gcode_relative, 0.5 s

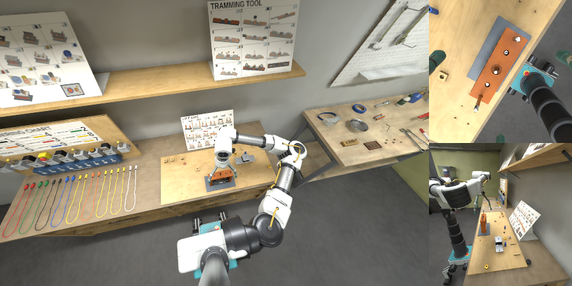R 362 -128 244, 0 0 -100, -100 1 0, 175, tips 0 -94 200, 82 47 200, -82 47 200. Base. Camera 50 -23 1088, 53 -11 -84, -21 -98 0

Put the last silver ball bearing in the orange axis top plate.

G91 G1 X24.9 Y28.6 Z-3.2 A0.1 B0.1 C-3.1 S153.9
M100 (thumb) 0.0 12.5 0.0
M100 (index) -11.6 -7.1 0.2
M100 (middle) 12.5 -7.1 -0.1
